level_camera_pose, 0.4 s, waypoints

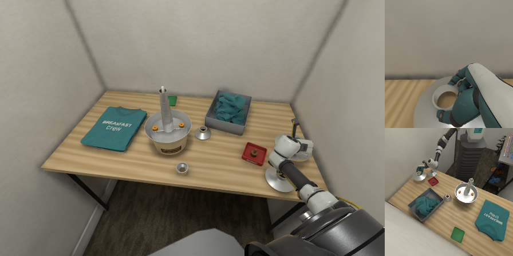R 515 643 526, 20 67 71, 96 0 -28, 33, tips 15 14 124, 15 78 125, 6 45 63, -10 43 56, -22 42 51. Base. Head -23 46. Camera 751, 0 72 70, 100 0 0
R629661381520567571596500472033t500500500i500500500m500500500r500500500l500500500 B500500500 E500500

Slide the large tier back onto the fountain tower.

R596636385502567574600500497017t503523496i502478496
